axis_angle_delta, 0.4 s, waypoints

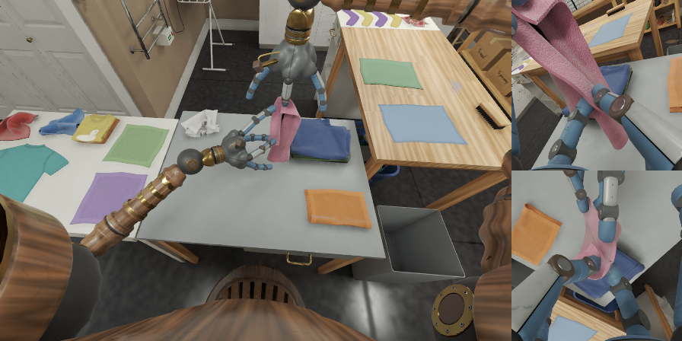R 643 -41 1226, -3 2 -100, 99 -14 -3, 0, tips 0 -4 177, 116 0 177, 9 14 178, -115 0 177. L 590 -4 1089, 48 -87 -14, -82 -50 29, 0, tips 0 4 181, 120 0 175, 0 -15 181, -117 0 176. Base. Head 5 58. Camera 105 7 1672, 52 5 -85, 9 -100 0

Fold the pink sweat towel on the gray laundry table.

right position: 0.6 0.3 0.0; rotation: 0.29 0.45 0.84 11.0; thumb: 0.0 3.0 -2.4; index: 0.0 0.0 0.0; middle: -0.8 -4.3 -3.6; ring: 0.0 0.0 0.0
left position: 0.7 0.3 -0.1; rotation: 0.80 -0.57 -0.16 0.2; gripper: 0.0; thumb: 0.0 -3.7 -2.7; index: -0.4 0.0 0.2; middle: 0.0 4.9 -4.2; ring: 0.1 0.0 0.0
base: 0.0 0.0 0.0
head: -0.1 0.0
